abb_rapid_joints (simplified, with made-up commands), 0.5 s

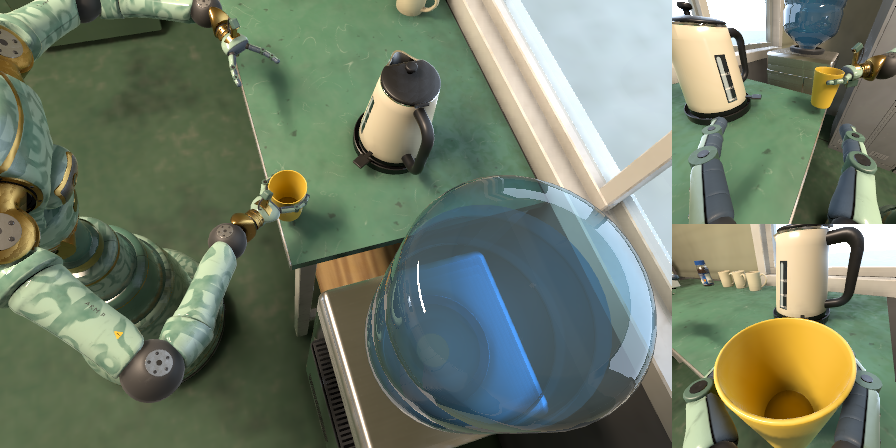R joints 69 55 -91 113 152 27 12, 480 -82 976, 82 55 -18, 56 -83 -1, 61, tips 0 -36 96, 0 35 97. L joints 48 61 -49 88 -33 45 -173, 474 178 1012, 42 -89 -17, -91 -42 0, 83, tips 0 50 96, 0 -49 97. Torso joints 390. Camera 370 -518 1820, 18 37 -91, 96 -28 8
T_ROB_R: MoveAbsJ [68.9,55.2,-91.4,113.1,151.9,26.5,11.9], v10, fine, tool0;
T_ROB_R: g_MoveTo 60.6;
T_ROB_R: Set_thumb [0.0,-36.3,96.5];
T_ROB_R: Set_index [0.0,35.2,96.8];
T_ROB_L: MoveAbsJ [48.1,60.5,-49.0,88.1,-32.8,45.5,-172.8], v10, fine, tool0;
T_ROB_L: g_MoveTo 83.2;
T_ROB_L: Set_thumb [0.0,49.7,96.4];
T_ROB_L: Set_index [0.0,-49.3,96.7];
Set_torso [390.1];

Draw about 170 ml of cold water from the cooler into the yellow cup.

T_ROB_R: MoveAbsJ [58.7,75.8,-87.3,125.6,141.6,33.3,21.3], v300, fine, tool0;
T_ROB_R: g_MoveTo 45.9;
T_ROB_R: Set_thumb [0.0,-25.1,96.7];
T_ROB_R: Set_index [0.0,16.3,95.9];
T_ROB_L: MoveAbsJ [48.2,60.4,-49.0,87.9,-32.9,45.5,-172.7], v10, fine, tool0;
